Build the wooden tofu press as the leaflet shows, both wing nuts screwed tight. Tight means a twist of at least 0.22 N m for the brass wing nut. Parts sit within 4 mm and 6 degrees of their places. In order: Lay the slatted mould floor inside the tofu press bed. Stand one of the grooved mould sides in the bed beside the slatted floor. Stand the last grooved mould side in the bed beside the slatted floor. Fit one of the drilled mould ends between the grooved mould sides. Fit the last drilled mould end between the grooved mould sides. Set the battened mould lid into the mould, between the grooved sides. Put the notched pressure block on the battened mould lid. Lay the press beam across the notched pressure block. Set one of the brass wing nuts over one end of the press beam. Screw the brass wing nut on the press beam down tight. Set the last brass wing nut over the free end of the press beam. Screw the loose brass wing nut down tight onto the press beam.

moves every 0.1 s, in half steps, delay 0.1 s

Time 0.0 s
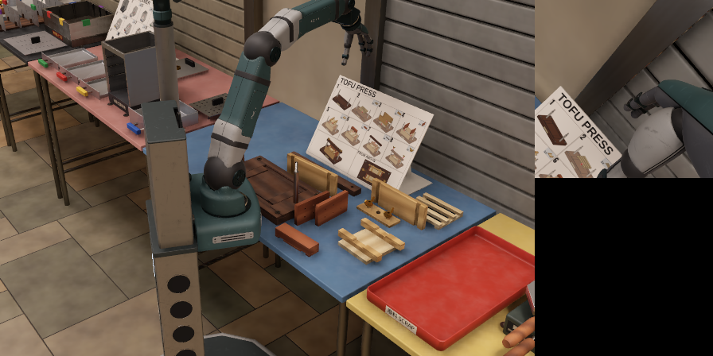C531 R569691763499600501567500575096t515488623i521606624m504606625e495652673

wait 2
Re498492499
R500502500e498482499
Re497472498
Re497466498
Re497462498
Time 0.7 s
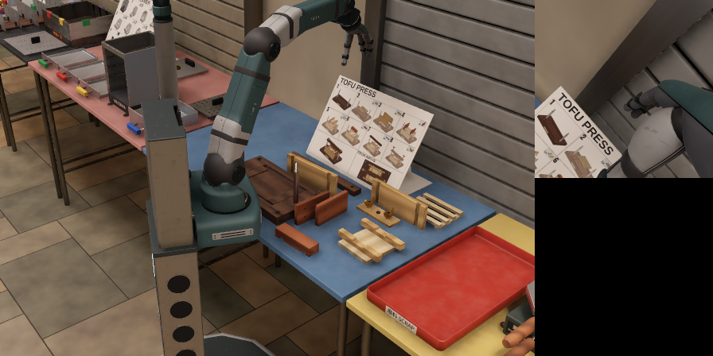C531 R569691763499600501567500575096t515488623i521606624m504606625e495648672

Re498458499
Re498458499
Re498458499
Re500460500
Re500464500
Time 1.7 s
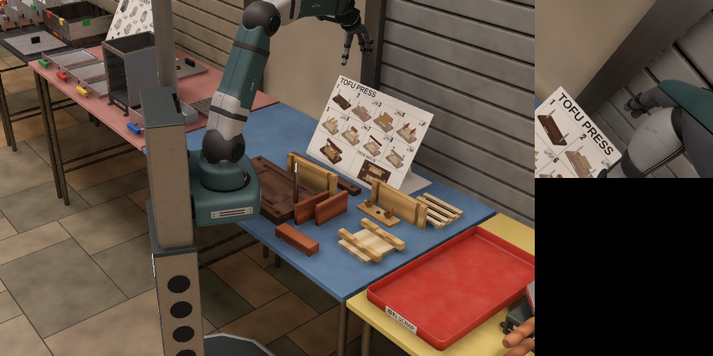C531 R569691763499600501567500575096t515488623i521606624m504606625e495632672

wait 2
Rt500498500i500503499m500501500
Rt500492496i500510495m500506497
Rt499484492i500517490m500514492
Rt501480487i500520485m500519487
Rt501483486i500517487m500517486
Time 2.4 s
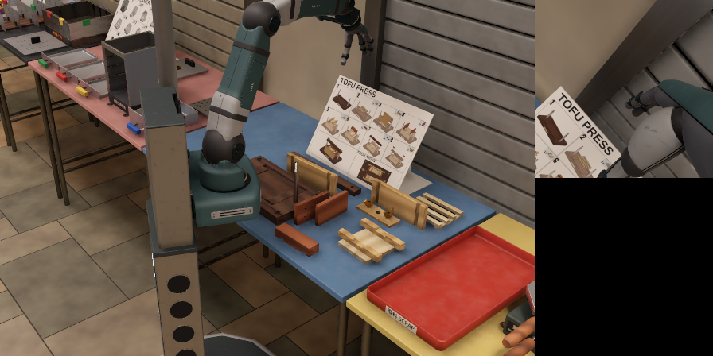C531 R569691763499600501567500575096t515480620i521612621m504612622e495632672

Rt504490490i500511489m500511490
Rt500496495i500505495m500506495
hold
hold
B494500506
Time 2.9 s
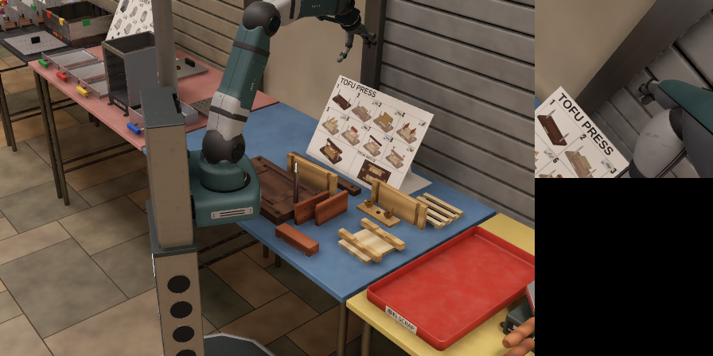C531 R569691763499600501567500575096t516464606i521630607m504630608e495632672

B482500519
B466499536
R490494500 B453498551
R493496500 B444497560
B443497561
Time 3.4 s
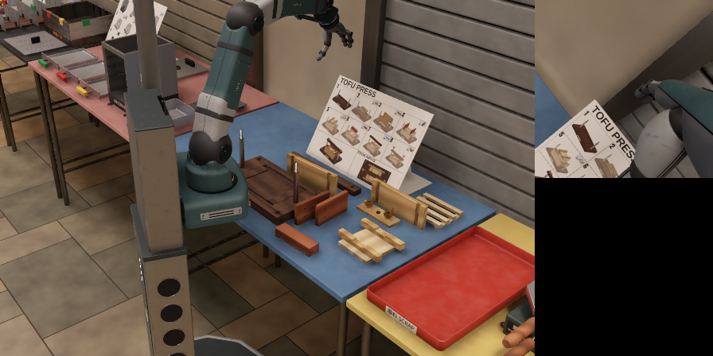C531 R540691771499600500558500582096t516464606i521630607m504630608e472632672

R500500497 B447497556
B456498546
B469499532
R504500501 B485500514
R510502500
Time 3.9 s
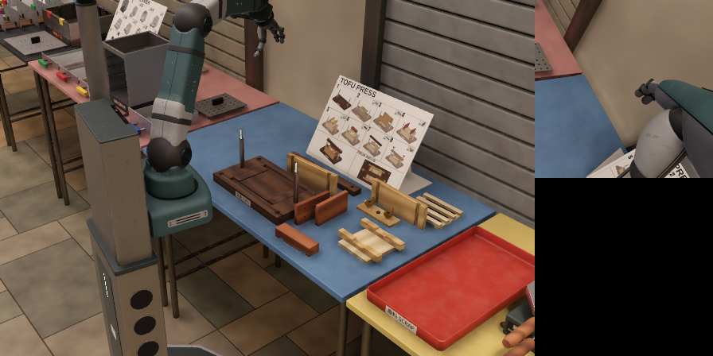C531 R494690776499600501543500590096t516464606i521630607m504630608e449632668

R509504501
hold
hold
hold
hold
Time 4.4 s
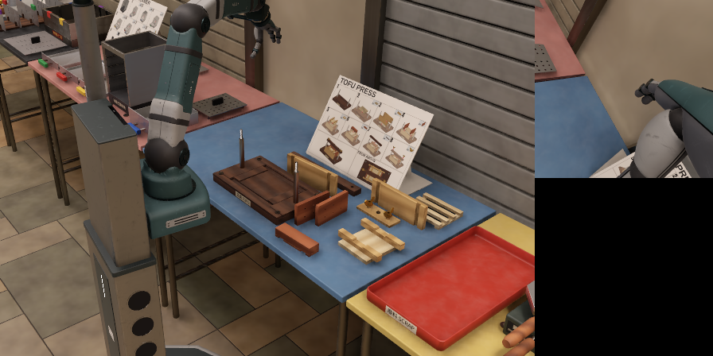C531 R495691776499600500544500590096t516464606i521630607m504630608e449632668

hold
hold
R524504495500502497500t500507507i500487510m500489509
R550508492500504497500t500512510i500486511m500487510
R578512485499506494500i500490507m500488509
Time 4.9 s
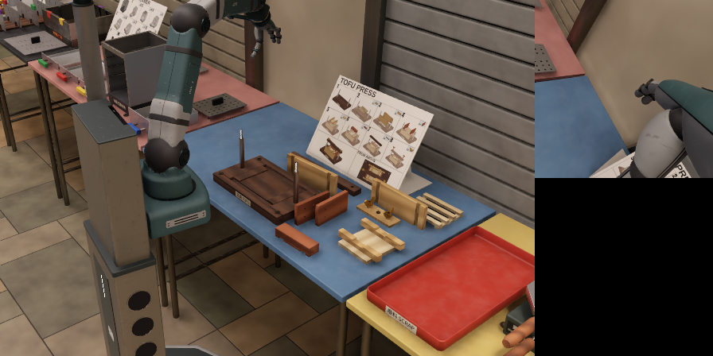C531 R498691775500600500544500590096t515467609i521625612m504626613e451633669

R596514481499508494500t500509506i500495503
R605514475498510493500t500501502i500496502m500499500
R606516471498508493500t500506502i500489504m500496500
R605516465499508492500t500497498i500499501m500499501
R603514461499508492500t500499499m500500501
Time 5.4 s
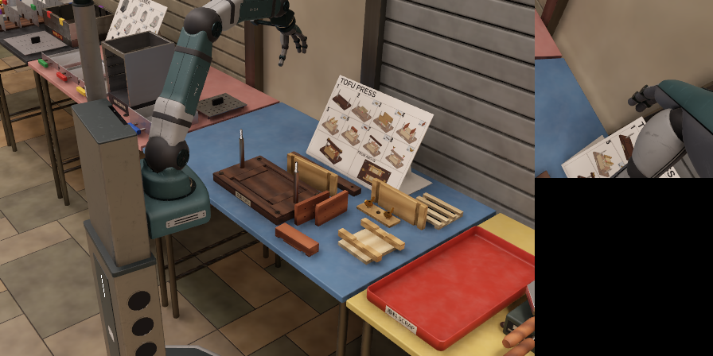C531 R523695770505600498551499586096t516478618i521611620m504615618e459637671

R603514457498508493500t500503501i500502499m500501500
R602514456498510493500t500516506i500490503m500495501
R600516452498510493500t500501500i500501499m501500500
R598516448498508493500m500501500
R596514444496508492500
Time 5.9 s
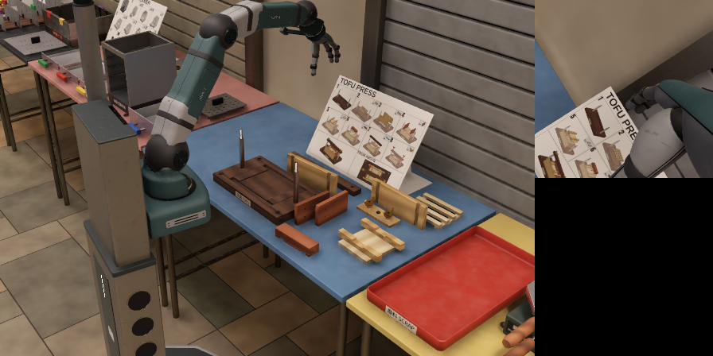C531 R548699759511599495557498582096t516484620i521611620m504614620e469641671

R594514442496508492500i500503499
R592514438498508493500
R589516436496508495500
R588514433496508495500
R588514430495508494500
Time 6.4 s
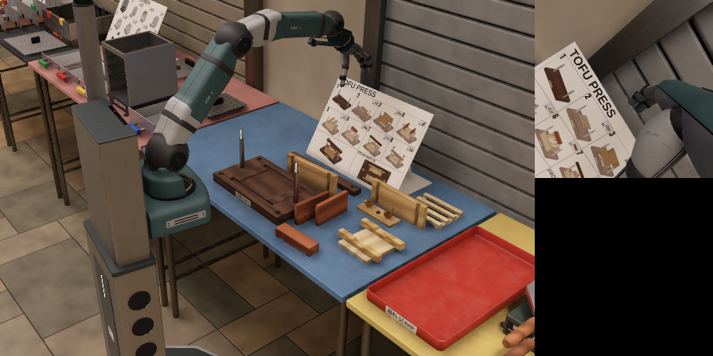C531 R572703743515598491563497577096t516478617i521616618m504616619e480646669

R583514427495508494500
R580514425495508494500
R578514423496508495500
R575514421496508495500
R573514417495508494500
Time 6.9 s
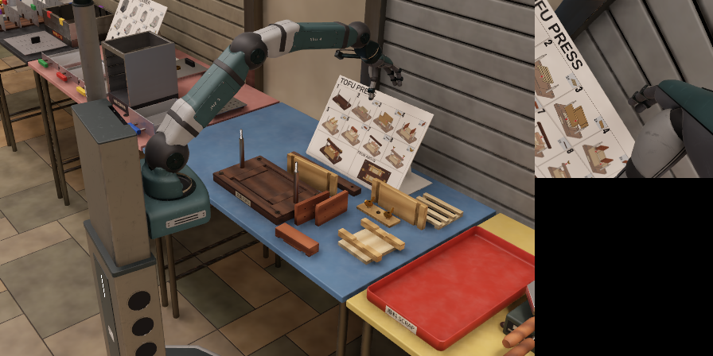C531 R592706725519597485569498573096t515478617i521616618m504616619e489652664

R571514416495508494500
R568512414495508494500
R567514412495508496500
R563518410495508496500
R559524409495508496500
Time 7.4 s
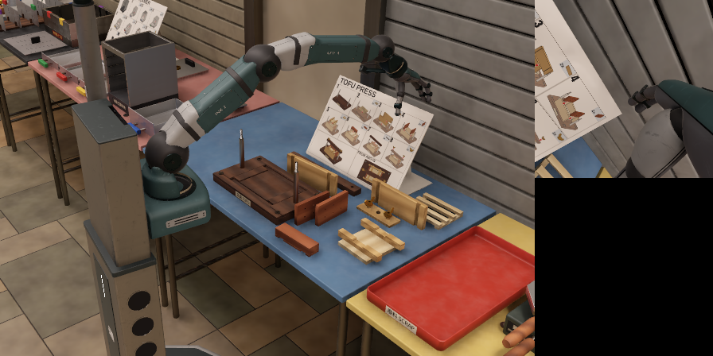C531 R608709705522596480573498568096t515478617i521616618m504616619e496658659

R555534411495508494500
R549548417495506496500
R539566430495506496500
R531582444497504498500
R518596461
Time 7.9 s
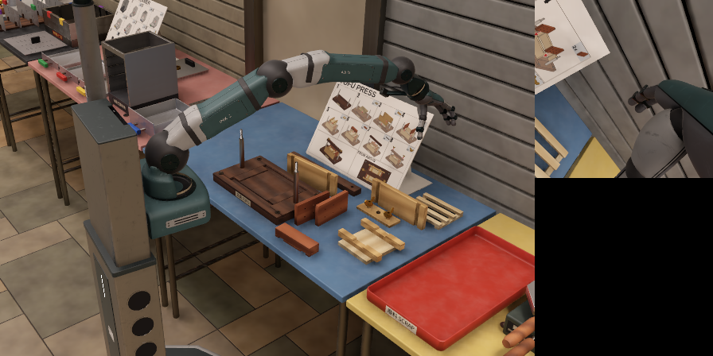C531 R622723682523594474578498563096t515478617i521616618m504616619e505667652

R510604480498502499500
R503608492
R500606497
R498588499
R500568500
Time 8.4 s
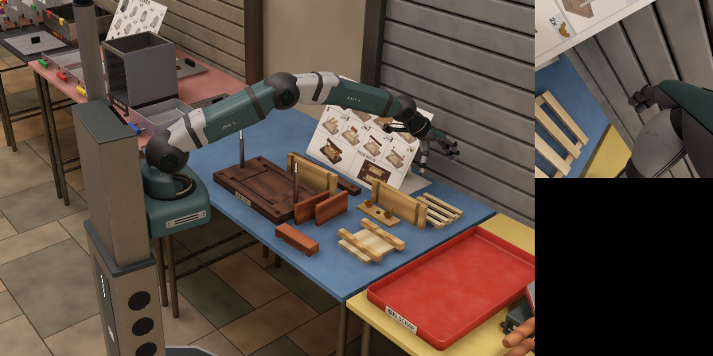C531 R624749678523593473578499562096t515478617i521616618m504616619e509675652

R500538500
hold
hold
hold
R502508507
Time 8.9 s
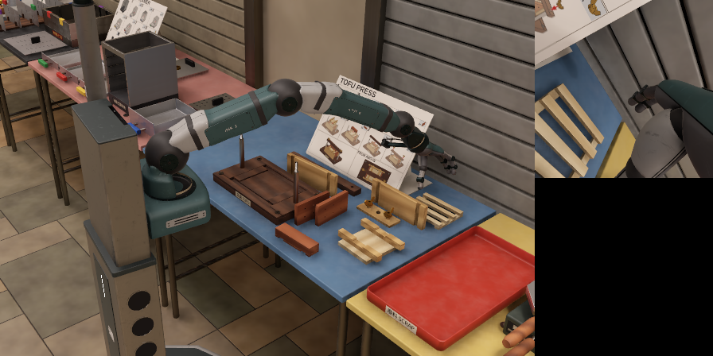C531 R624756678523593473578498562096t515478617i521616618m504616619e510677652

R503520512500498500500
R502534514
R503542512
R502546507
R500548503
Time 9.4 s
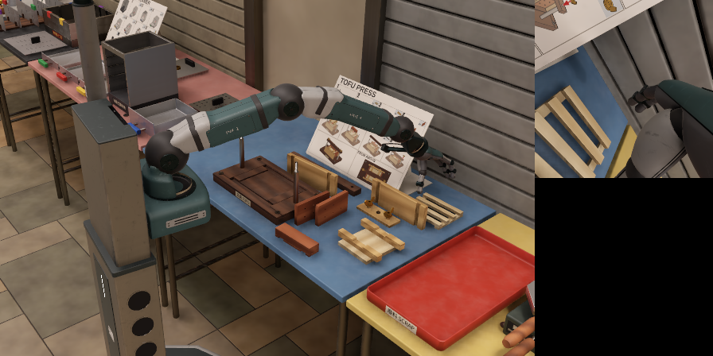C531 R625762681524593473578498563096t515478617i521616618m504616619e511682653

R500546500
R500548500
R500546500
R499546502
R499544502
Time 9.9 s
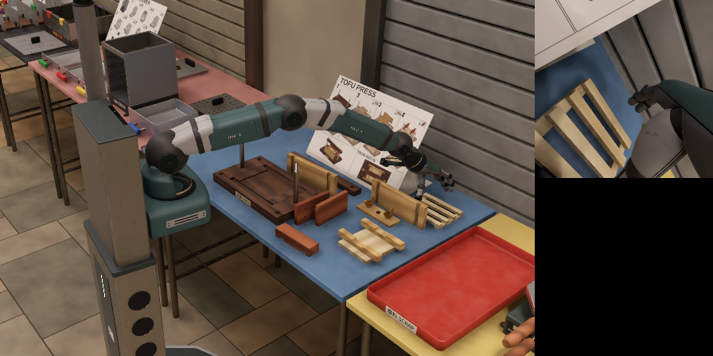C531 R625775681523594473578498563096t515478617i521616618m504616619e514691654

R500542500
R500532500
R500520500
R500510500
hold
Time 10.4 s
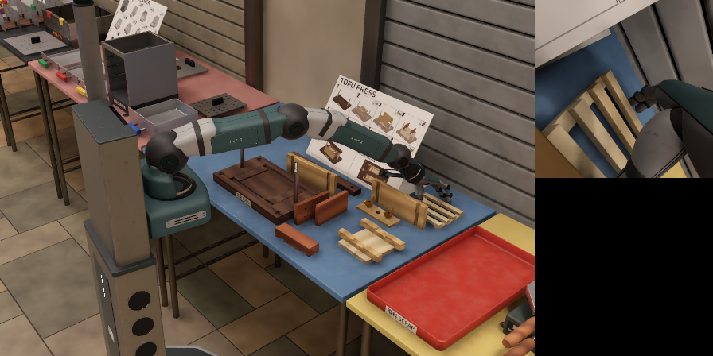C531 R625784681523594473578498563096t515478617i521616618m504616619e515696654

hold
Rt500504503i500495503m500496503
hold
Ri500495503m500496503
Rt500498499i500501500m500495503
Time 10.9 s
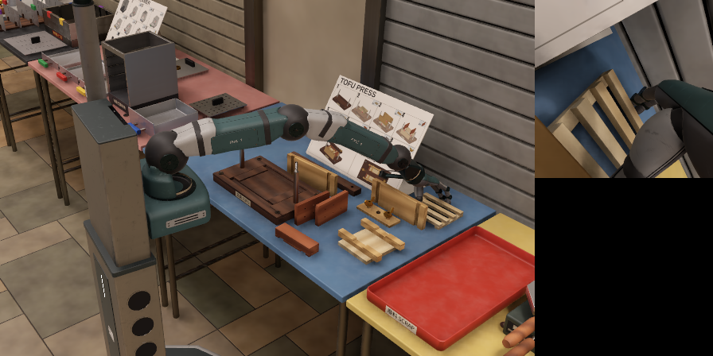C531 R625784681524593473578498563096t515480619i521613620m504612622e515696654

Rm500495503
Rt500498498m500494502
Rt500507503i500495502m500500499
Rt500514505i500492503m500500499
Rt500519506i500489504m500498500
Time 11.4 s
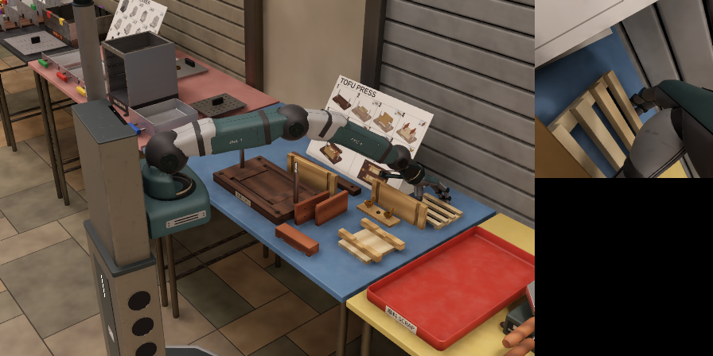C531 R625784681524593473578498563096t515479619i521612621m504609624e515696654

Rt500516505m500495501
hold
Rt501513504m500494501
hold
Ri499490503
hold
R499498502
R499480502
R500458503
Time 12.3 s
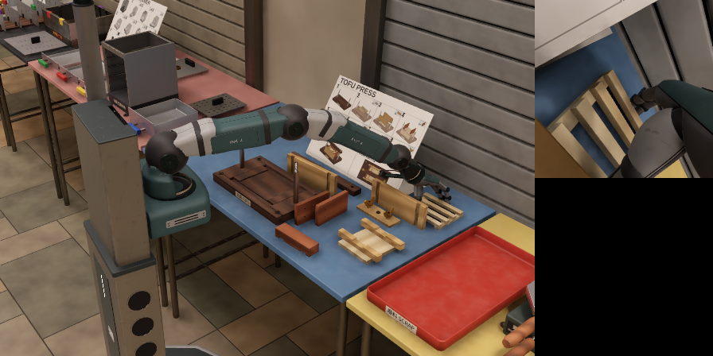C531 R624783681523594473578499563096t515482620i521611621m504610623e515696654

R502426501
R500406500
R500394500
R500394500
R500396500
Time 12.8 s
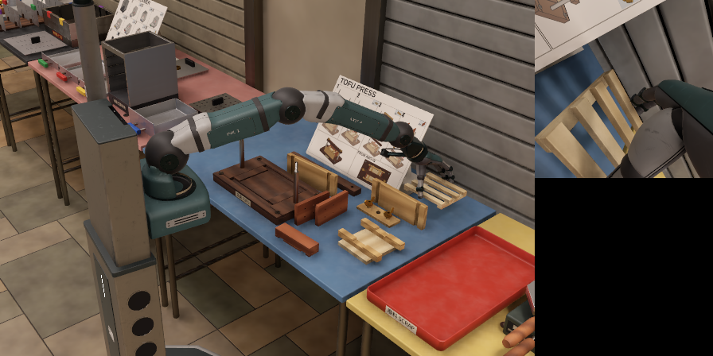C531 R625762681524593473578498563096t516482620i521611621m504610623e512684654

R500398500
R500396500
R500396500
R500396500t499513503
R501400498
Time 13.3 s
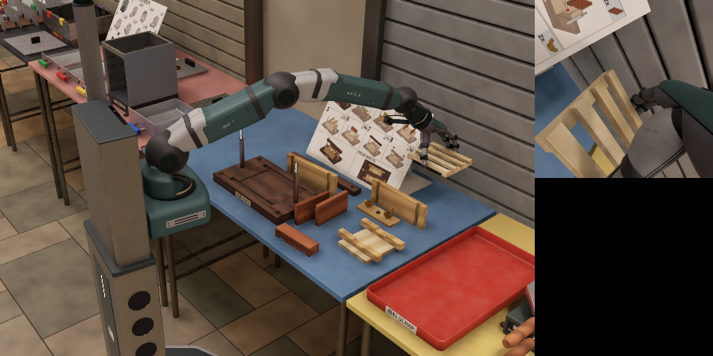C531 R625735681524593473578498563096t516482620i521611621m504610623e508672653

R501416498
R500436500
R500466500t498511503i500489504m500493501
R500488500
hold
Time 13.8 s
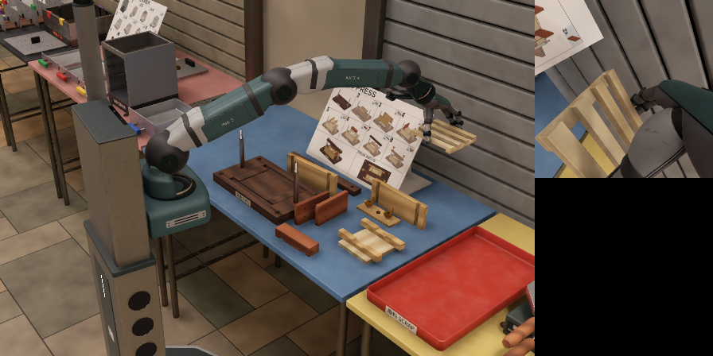C531 R625719681524593473578498563096t515483620i521612621m504610623e506669652

hold
hold
hold
B500500496
B499500489
B497500480
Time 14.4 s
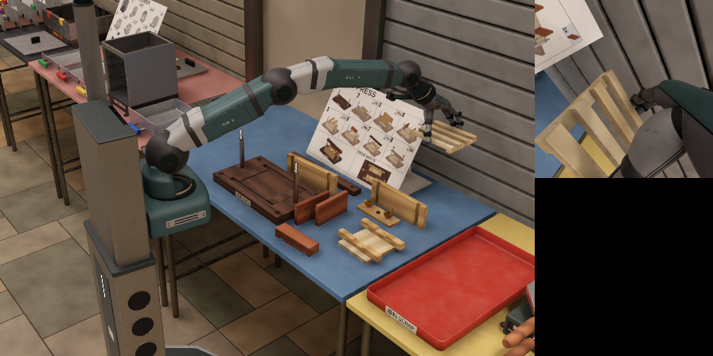C531 R625719680523593473578498562096t515483620i521611621m504610623e506669652

R500498497 B496500472
R500498497 B495500464
B494500456
R501500498 B493500449
R500498497 B493500443
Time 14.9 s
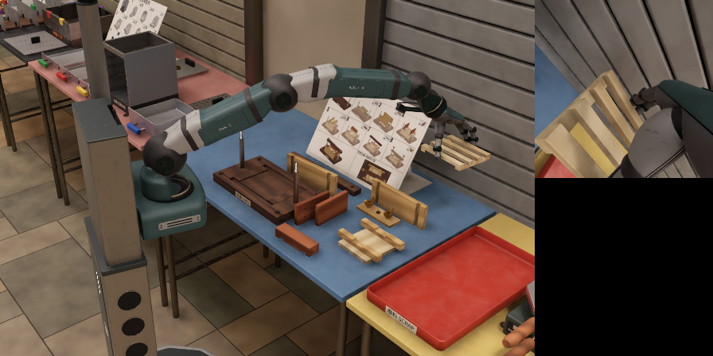C531 R628719648519593470586498551096t515483620i521611621m504610623e507670637

B492500438
R500500500 B491501431
B490501426
R498498496t500511503 B490501422
B490501420
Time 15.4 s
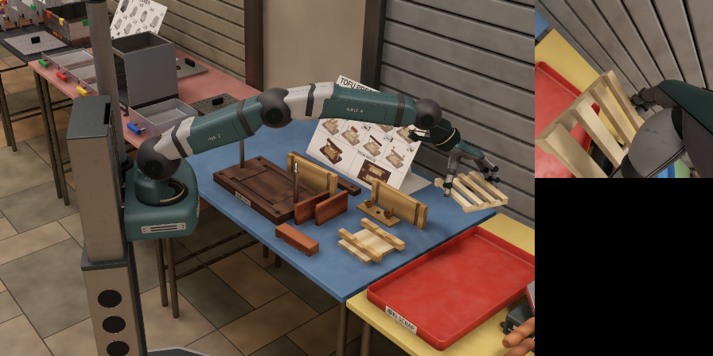C531 R622719593511593466596498527096t515483620i521611621m504610623e502669613

B489501416
B489501415
B489501413
B489501413
B488501412
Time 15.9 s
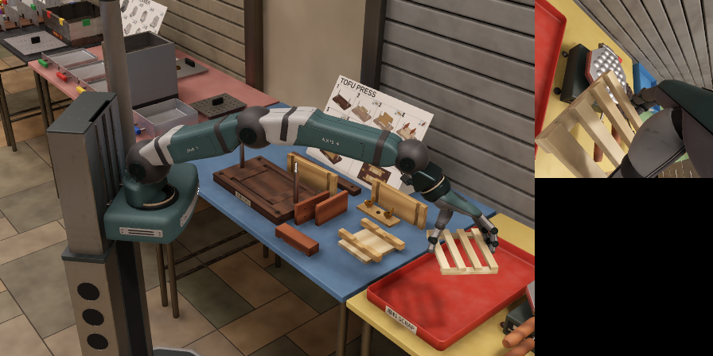C531 R601719537501593464600498500096t515483620i521611621m504610623e492669592

B489501415
B489501416
B490501420
B490501424
B491501428
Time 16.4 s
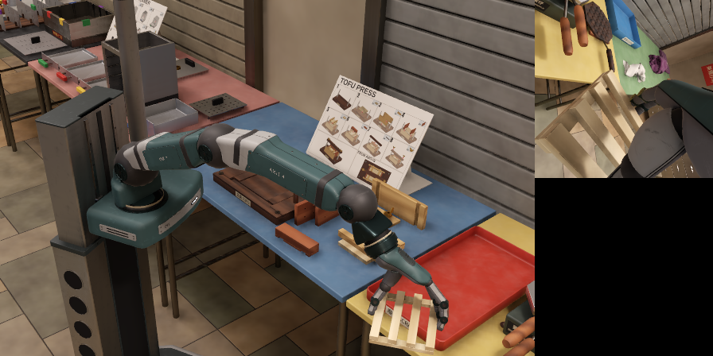C531 R556719481490593466595498468096t515483620i521611621m504610623e469669566

R500500500 B491501433
B492501438
B493501445
R502498501 B494501452
B495501459
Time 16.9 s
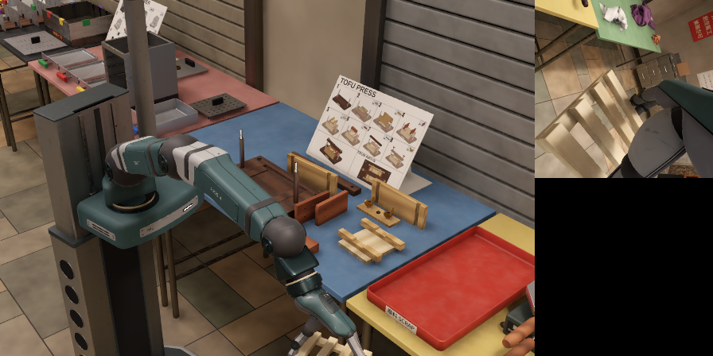C531 R521719455483593469586498449096t515483620i521611621m504610623e454669557

B496501466
B497501474
R502500501 B498501482
R503500502 B499501491
B497501496
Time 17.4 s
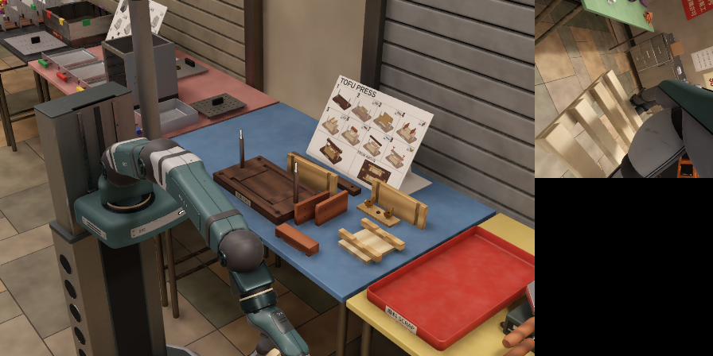C531 R503719445480594470581498441096t515483620i521611621m504610623e444670552

B489501497
Rt500510503i499488504 B477501496
B465501498
B454500500
B446500498
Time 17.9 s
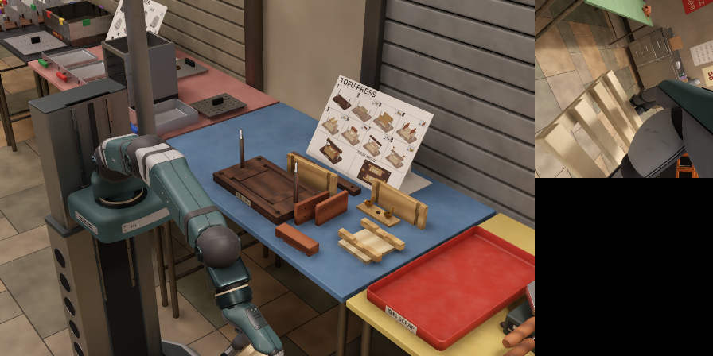C531 R491719450480594471579498439096t515482620i521611621m504609623e437670557

B439500494
B434500491
B431500491
B431500491
B432500490
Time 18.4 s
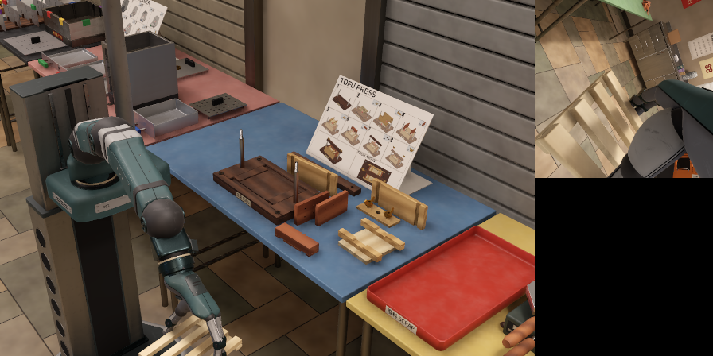C531 R459719474479593472577498436096t515482620i521611621m504609623e408670584

B436500490
B442500491
B449500492
B458500493
B469499494
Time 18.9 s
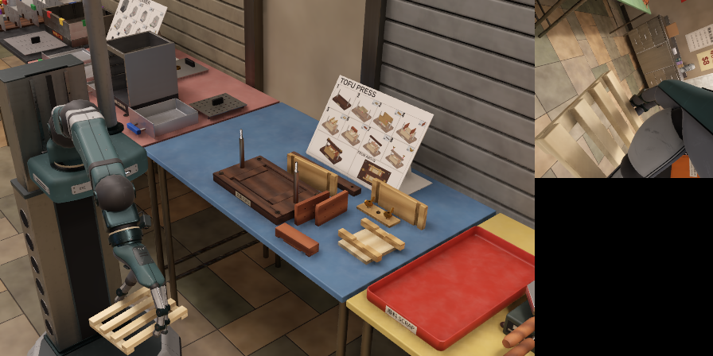C531 R436719492478593472575498434096t515482620i521611621m504609623e390669602

B482499497
B493499498
hold
hold
hold
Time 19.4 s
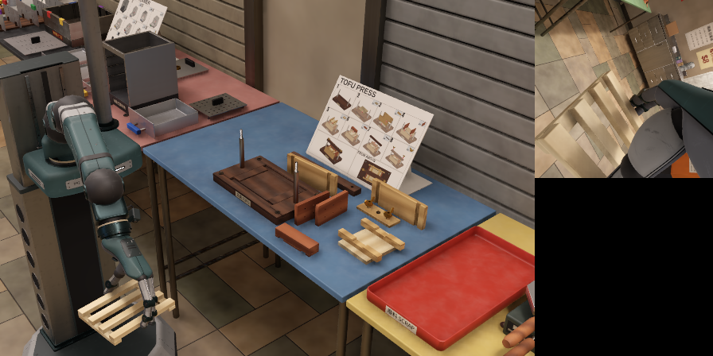C531 R431719496478593473575498433096t515482620i521611621m504609623e383670608

hold
hold
hold
hold
R503500502500500500500 B500500500
R519500514500496500500
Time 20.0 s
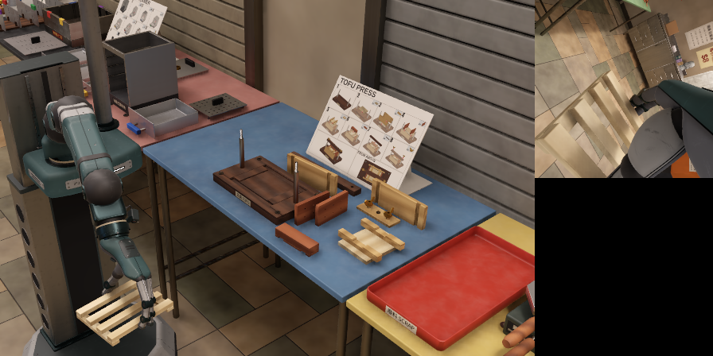C531 R430719496478593473574498433096t515482620i521611621m504609623e383670608

R539502528500492500500t499511503i500490503m501494502
R562502548500490500500
R576504558500486500500
R585506567500484500500
R582504570500484500500
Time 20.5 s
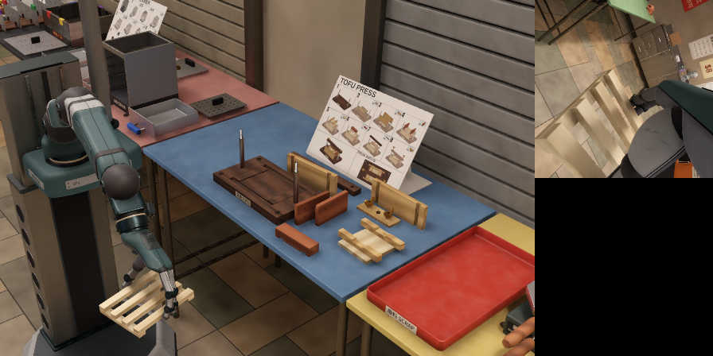C531 R442720504479593471579498439096t515482620i521610621m505609624e387665613

R580504573500484500500
R579504575500484500500
R578506577501484498500
R575506580503486500500
R573504583503484500500
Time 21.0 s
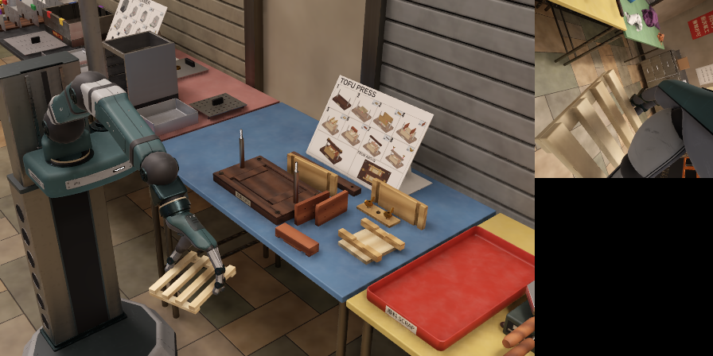C531 R465722524484593468588498452096t515482620i521611621m505610624e395658623

R571506586500484500500
R567506588500484500500
R564506589500484500500
R563504590500484500500
R559506592502484501500
